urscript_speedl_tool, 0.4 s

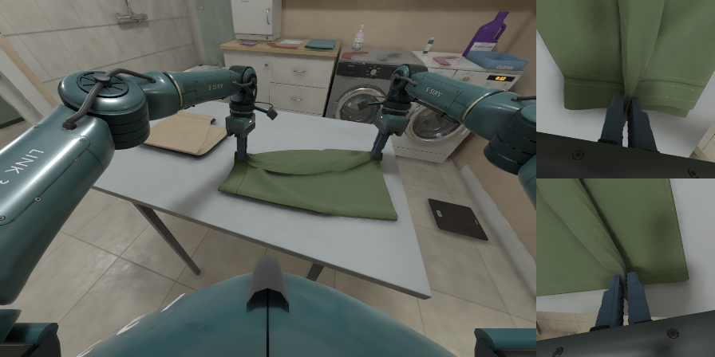R 349 347 470, -7 98 -20, 23 21 95, 7. L -82 346 453, -8 97 -24, -23 -25 -94, 7. Base. Head 0 45. Camera 1196, 0 71 71, 100 0 0

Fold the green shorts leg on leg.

speedl(in_tool([0.000, 0.012, 0.007, -0.02, 0.00, 0.00]), a=5) # right
rq_move(237) # right
speedl(in_tool([-0.002, -0.009, 0.007, 0.00, 0.00, 0.00]), a=5) # left
rq_move(237) # left
set_base([0.000, 0.000, 0.000])
set_head([0.00, 0.00])
